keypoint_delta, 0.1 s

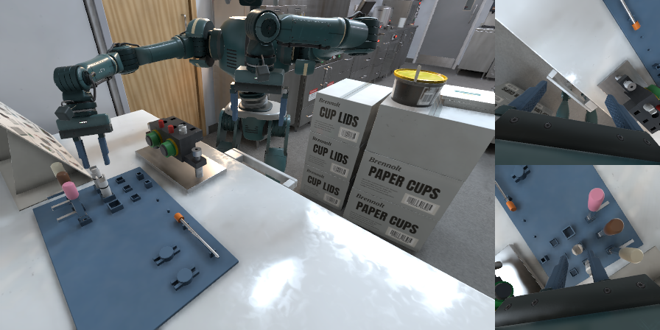R -393 375 555, 12 94 -31, -92 -1 -39, 37. L 32 264 605, 0 100 0, -98 0 21, 110. Base. Camera 498, 1 56 83, 100 -2 0

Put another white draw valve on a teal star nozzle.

R500516495503500499504500498 L500500500 B500500500
